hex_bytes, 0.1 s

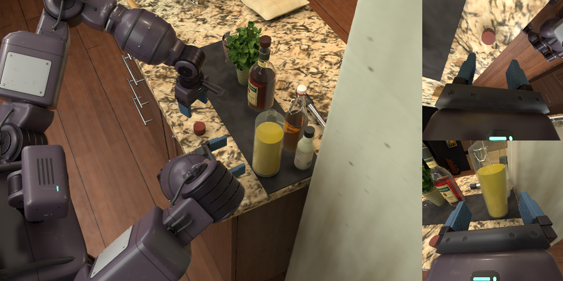R 24 1057 738, 89 1 45, 45 -1 -89, 94. L -83 1063 927, 0 100 0, -64 -1 -77, 60. Camera 1198, -2 80 60, 100 3 0

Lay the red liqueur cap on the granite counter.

done
